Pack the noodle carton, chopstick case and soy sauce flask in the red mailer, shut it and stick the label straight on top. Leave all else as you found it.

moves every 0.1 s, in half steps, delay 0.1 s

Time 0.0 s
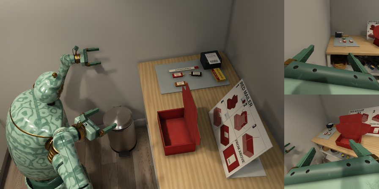C545 R440719432565528570571508430110e421757348 L405765607598507519517524404110e313818573

hold
R497494499 L497492499e490490502
R495480498e482480491 L496478497e475468507
R492462497501500497500e474462486 L495460498501500497500e464446508
R492448497e465448481 L495446498e463434511
R495442498e454434477 L497442499e470428516
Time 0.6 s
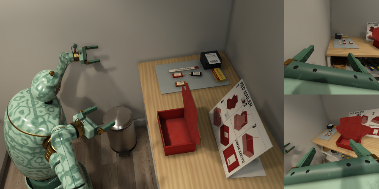C545 R440713432566527570571507430110e418753347 L404759606598506520517524405110e309812575

R497450499e463442482 L499450498e476436511
R500456500e475450490 L500456500e480442505
R500458500e481454491 L500460500e483444501
R500458500e477450489 L500460500e484444503
R503458501e475448490 L500460500e483442506
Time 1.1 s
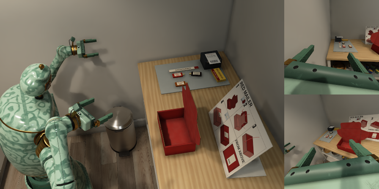C545 R439700431566528570571507430110e409738342 L404746606598506519517524404110e303794577

R504468503501500502500e487460495 L501470502499500503500e483448501
R504484503e503480501 L501486502e483460497
R503496501498500501500e505496502 L503498501e488480499
Re503500501
R500498500500500500500
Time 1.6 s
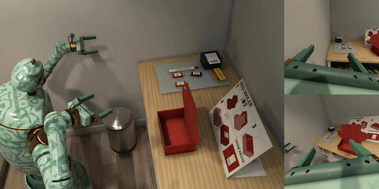C545 R440695432565529570571508430110e406730341 L405741607598508519517524404110e298783577

hold
hold
L499498498
L504498494500502500500
L512496488499506503500
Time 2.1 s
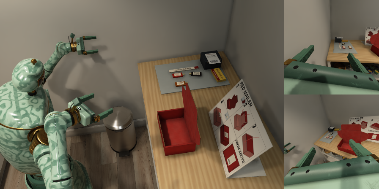C545 R440695432565529570571508430110e406730341 L405741606598508519517524404110e299783578

L520492482499508503500e518492514
L528492474498510505500e527492516
L534490464499514507500e532486521
L538488458500516509500e532476525
L538488454499516512500e535472528
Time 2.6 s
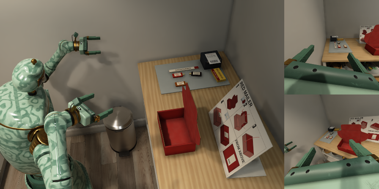C545 R440695432565529570571508430110e406729341 L412739600599512509506523403110e304780581

L539488451501518515500e539466531
L536490450501518517500e539460531
L532490450503518521500e537452531
L524492451504516522500
L516494459506512526500
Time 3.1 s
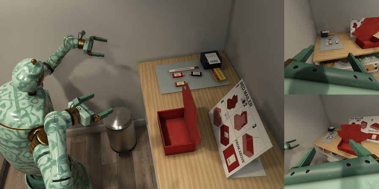C545 R440695432565529570571508430110e406729341 L422737586596528494487524404110e314770589

L510496469506508528500
L500498480507504530500e516430525
L489500490505500531500e506426522
L479500503505496531500e499428516
L471500514505492531500e493430512
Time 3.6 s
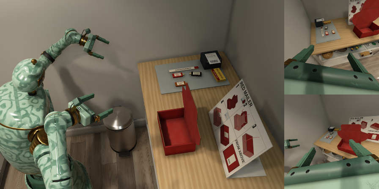C545 R441695432565529570571508430110e406729341 L423737580584553493477525406110e320753596

L461502525504488531500e486434509
L454500533501484530500e480440505
L446498536498480529500e477446502
L442498536497478526500e473452499
L441500539493476523500e468460497
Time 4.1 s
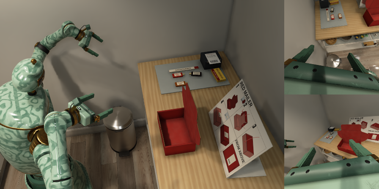C545 R440695432565529570571508430110e407730341 L411737588567575504484520403110e315736598

L438500538492476521500e467466496
Re497500499 L438500533491478519500e469476495
L440500528488478517500e471482496
L445500524487480515500e473490495
Re500500500 L449502519488482512500e475492494
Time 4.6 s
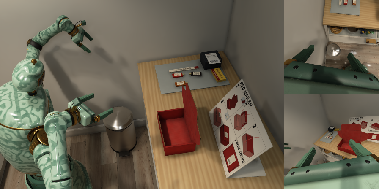C545 R440695432565529570571508430110e406729341 L395737597551586510502510401110e306728597

L456504514489484510500e477496493
L463502511490486507500e482498495
Re501500502 L470502507492490506500e485496496
L478502506494492505500
L486502502495494504500
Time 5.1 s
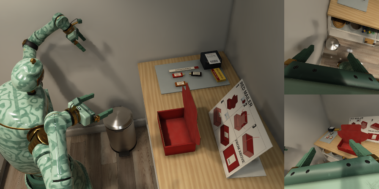C545 R440695432565529570571508430110e407730341 L385738601543590508514501401110e300727596

L492500502
hold
hold
hold
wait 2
B502500496
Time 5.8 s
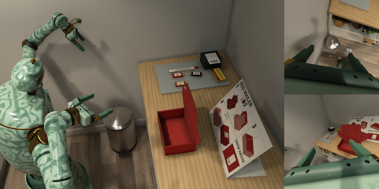C545 R440695432565529570571508430110e407730341 L384738601541591507516500401110e299727595

B506499488
L502500499 B510498477
B515497467
B519496459
B523495452
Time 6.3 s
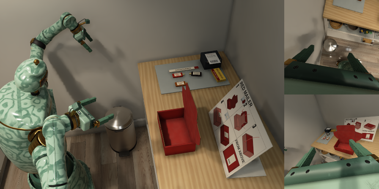C545 R443695424571528565566508425110e403730337 L400738597542591504508500400110e312727597

B525494445
B527493441
B528493440
B528494440
B526494443
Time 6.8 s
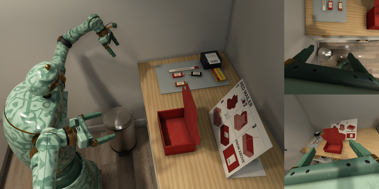C545 R449695400583529549549508413110e392730324 L443738578542591495487500401110e356727597

B525494446
B522495452
B519496458
B515497468
B510498478
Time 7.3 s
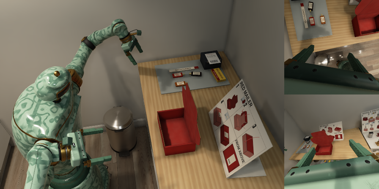C545 R449695379590529533532508406110e379730314 L476738556540591488470500405110e395727590

B505499489
B503500495
B504503496
R500500500 B507506492
B510508488
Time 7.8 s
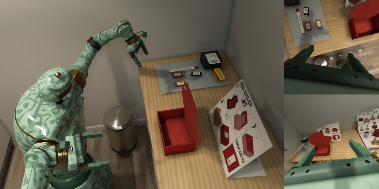C545 R449695376591528529528508404110e375730313 L482738551540591486466500406110e405727587

B513511483
B517514479
B520516476
B523518472
B525519470
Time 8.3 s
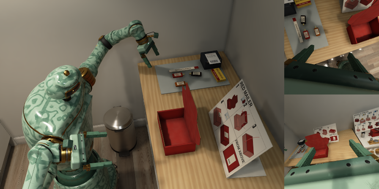C545 R453695375593529522521508403110e375730317 L499738547539591483459500409110e422727589

B527520468
B528521466
B529522464
B530523463
L500500500 B530523464
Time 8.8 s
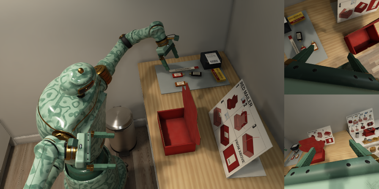C545 R458695372595529509507508401110e373730327 L528738536536591478447500415110e461727588

B530523465
B529522465
B528521466
B526519469
B523518472
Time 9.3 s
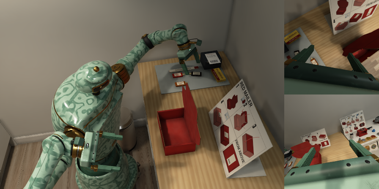C545 R463695369596529498496508400110e373730333 L552738524533591474437500422110e488727584

B520516476
B518514478
B515512482
B511509486
B508506490
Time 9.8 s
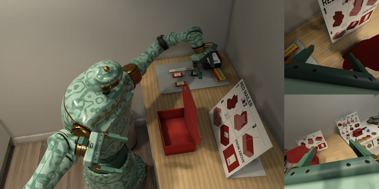C545 R467695367595529490487508401110e374730339 L568739514531591471431500428110e511727579

B504503495
hold
hold
hold
hold
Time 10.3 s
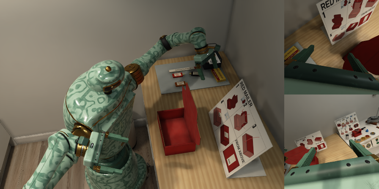C545 R467695367595529489486508401110e374730340 L570738512530591471430500429110e515727577

L516526530504508500495
L532550560509516500489
L538562573510520502500
L540562572510520502495
L539560570512520501500
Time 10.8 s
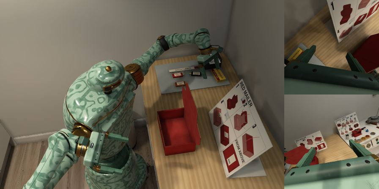C545 R467695367595529489486508401110e374730340 L577749524526593473422503438094e512729580

L540560572511520499494
L540560572511518499500
L541560574512518501496
L540560572512520501500
L540562572512520501500
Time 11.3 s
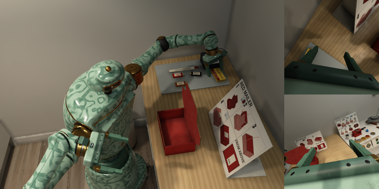C545 R467695367595529489486508401110e374730340 L587766544520596478412507453084e510731581

L539560570511518499500
L540560572511518499500
L542562571512520501500
L542562571512520501500
L542562571511520499500
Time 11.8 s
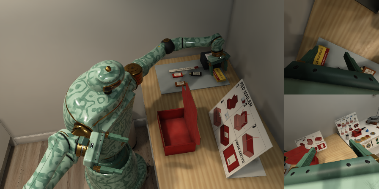C545 R467695366595529489486508401110e374730340 L599784565514598484404509473084e519733574

L540556567511518499500
L524534542508510498500
L509512514
L501498502502500499500
hold
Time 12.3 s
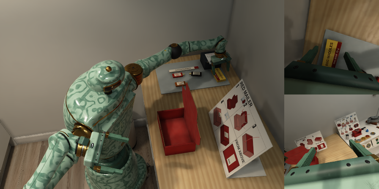C545 R467695367595529489486508401110e374730340 L604792574513598488402510482084e526736566

L502500499
hold
hold
hold
hold
L496504495514498502500
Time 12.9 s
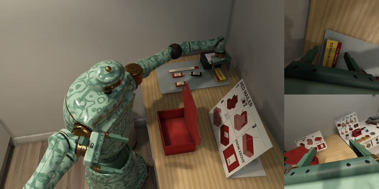C545 R467695366595529489486508401110e374730340 L605792574512599488402510482084e527736566

L492512493529496504500e494492511
L495524494521496503500
L499536498
L503536501501500502500
L504528503
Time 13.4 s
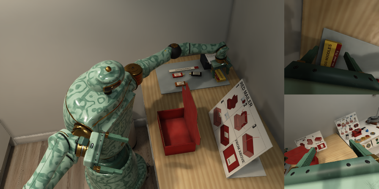C545 R467695366595529489486508401110e374730340 L604798573510599502402510482084e526736567

L503524501
L503524501
L500514500
L500504500
hold
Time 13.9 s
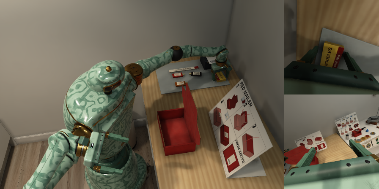C545 R467695367595529489486508401110e374730340 L605804573510600502402510482084e528738564

L498498501500500500467
hold
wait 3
L500500500500500500492
hold
hold
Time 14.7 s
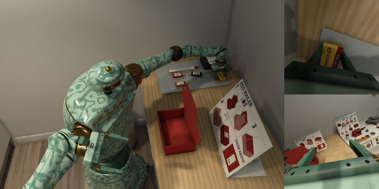C545 R467695366595529489486508401110e374730340 L605804573510599502402510482058e528738564

L501482479
L503462459500502500500
L495446452500506500500
L482442457500510500500
L467438458498516501500
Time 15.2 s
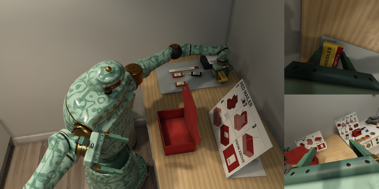C545 R467695366595529489486508401110e374730340 L604796565510599502402510485058e527736566

L455440457499522503500
L448442454499524503500
L448448456499522503500
L467468471499514503500
hold
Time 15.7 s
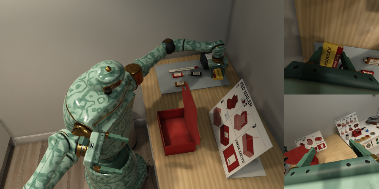C545 R467695366595529489486508401110e374730340 L593781554510600500401510503058e518732575

hold
hold
hold
B499498508
B498495521
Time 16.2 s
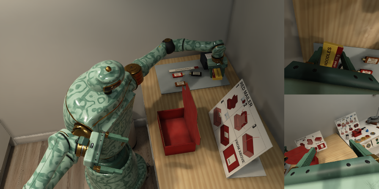C545 R467695367595529489486508401110e374730340 L592781553509600499400509504058e518732575

B497492536
B495488549
L498498501 B494486560
B494484567
B494483572
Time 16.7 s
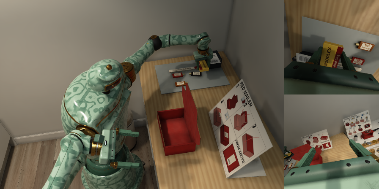C545 R480695374596528505503508400110e390730333 L572781579509600501401509487058e499732586

B494483573
B494484569
B494485564
B494487555
B496490542
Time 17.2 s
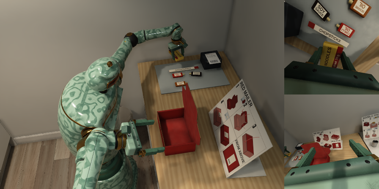C545 R498695388591529529528508404110e422730325 L534781610508600503408509462058e461732598

B497493527
B499497512
hold
hold
hold
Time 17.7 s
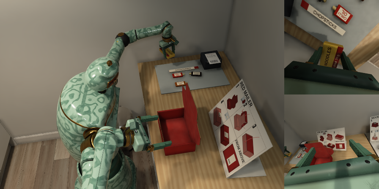C545 R502695393589529536535508407110e433730325 L523781616508600504411509456058e447732600

hold
L492500455500502500500
L484504410500506500500
L480504390501508502500
L481500389498508501500
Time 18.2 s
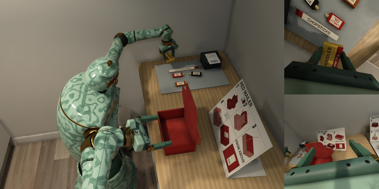C545 R502695392589529536535508407110e432730325 L521782604508600504409509459058e445732601

L484500390498506501500
L486500390498506501500
L489496391498508501500
L489494388498508501500
L489494388499508503500
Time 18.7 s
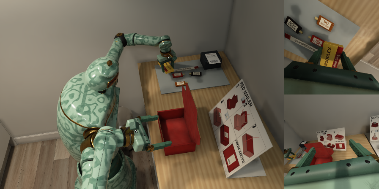C545 R502695392589529535535508407110e432730325 L518781575508600503407509464058e445733601

L490494390501508502500
L493494391500506500500e558490482
L495494390498506501500
L495492390498508501500
L496494387498508501500
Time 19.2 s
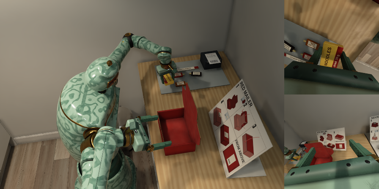C545 R502695392589529535535508407110e432730325 L515780542507600503405508471058e463731595

L497492389500508500500
L498494388500508500500
L502494391498506501500
L502494391498506501500
L504494390500508500500
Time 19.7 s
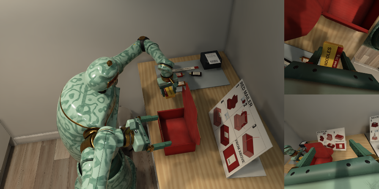C545 R502695392589529535535508407110e432730325 L515779516507600502403507477058e481730583

L506494389499508498500
L508496390497506499500
L511498391498506501500
L517500390498508501500
L522502391499508498500
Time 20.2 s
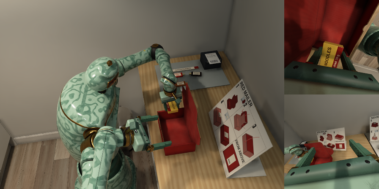C545 R502695392589529535535508407110e432730325 L518778483506600502402506484058e502729554

L525504393499508498500
L524506400497506499500
L517504437497504499500
L507500477
hold
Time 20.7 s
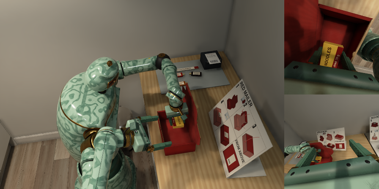C545 R502696392589529535535508407110e432730325 L522780463507600501401507488058e507729535

hold
hold
hold
L505528496
L508556489
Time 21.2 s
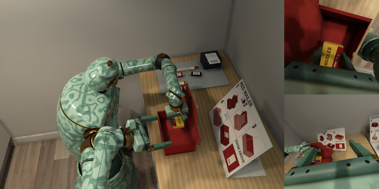C545 R502695392589529536535508407110e432730325 L523780463507600501401507488058e507729535

L509570487
L510566489
L507564490
L507560490e499544487
L507546490
